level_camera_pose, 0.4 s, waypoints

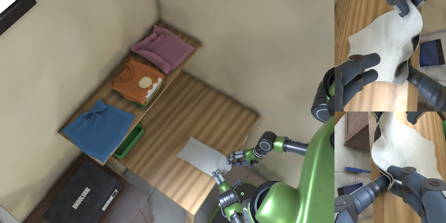R 255 1672 530, -84 54 -5, -52 -77 37, 0, tips 0 -7 145, 12 5 147, -12 4 147. L 190 1659 456, -23 54 81, 53 77 -37, 26, tips 0 22 145, 12 -21 147, -12 -22 146. Base. Camera 2493, -4 90 44, 100 4 0
R564918383416554495448423537000t500500500i500500500m500500500 L547915364477554581553577463026t500500500i500500500m500500500 B500500500

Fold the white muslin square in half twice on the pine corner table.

Rt500532478i500474485m500475485 L548916363477554581553577463013t500492500i500508500m500506500
